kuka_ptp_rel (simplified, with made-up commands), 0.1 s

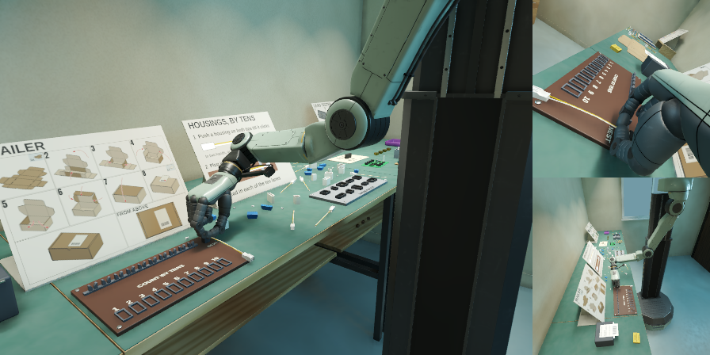R joints 96 19 62 51 -91 -96, 208 -462 801, 26 8 -96, 96 -5 26, 0, tips 23 49 128, 27 63 130, 8 54 75, -14 51 67. Torso joints 737. Base. Camera 701 134 1157, -74 -62 -26, -64 77 -2

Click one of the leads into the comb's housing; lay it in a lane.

PTP_REL {A1 0.08, A2 0.40, A3 -0.62, A4 -0.02, A5 0.07, A6 -0.21}
GRIP(0.5)
